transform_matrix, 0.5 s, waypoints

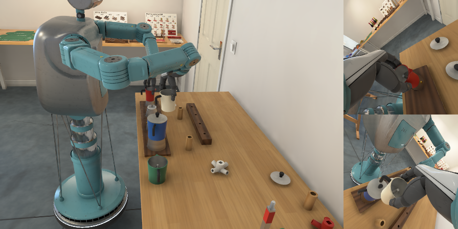R 432 -307 1082, 0 0 -100, -43 90 0, 64, tips 15 10 125, 21 92 127, 4 85 125. L 390 134 910, 1 0 -100, 34 -94 0, 48, tips 17 -13 124, 22 -77 125, 4 -77 125. Base. Camera 281 -1303 1532, 15 87 -48, 99 -14 5
right matrix: -0.905 -0.426 0.002 0.432 -0.426 0.905 -0.001 -0.307 -0.002 -0.002 -1.000 1.082; gripper: 0.064; thumb: 0.015 0.010 0.125; index: 0.021 0.092 0.127; middle: 0.004 0.085 0.125
left matrix: 0.940 0.341 0.009 0.390 0.341 -0.940 0.004 0.134 0.010 0.000 -1.000 0.910; gripper: 0.048; thumb: 0.017 -0.013 0.124; index: 0.022 -0.077 0.125; middle: 0.004 -0.077 0.125
base: 0.000 0.000 0.000

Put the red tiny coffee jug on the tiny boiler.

right matrix: -0.905 -0.426 -0.004 0.433 -0.426 0.905 0.001 -0.307 0.003 0.003 -1.000 1.083; gripper: 0.049; thumb: 0.014 0.017 0.124; index: 0.021 0.093 0.127; middle: 0.005 0.078 0.125
left matrix: 0.961 0.275 0.009 0.388 0.275 -0.961 0.000 0.133 0.009 0.003 -1.000 0.906; gripper: 0.034; thumb: 0.016 -0.030 0.122; index: 0.021 -0.067 0.123; middle: 0.004 -0.071 0.124
